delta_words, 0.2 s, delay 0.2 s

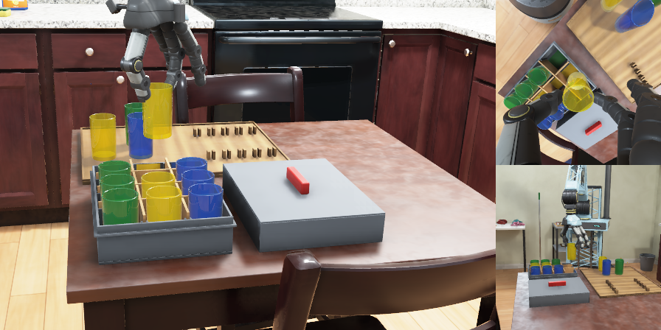R -159 263 1176, 2 100 4, 52 -4 85, 48, tips 0 -37 176, 30 95 176, 0 34 178, -30 94 176. Camera 1247, 1 33 94, 100 -3 0

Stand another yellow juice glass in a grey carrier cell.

R right 2 down 10 near 82 tipnear 1 ccw 1 close 15t500514496i500501500m500480494r500500500
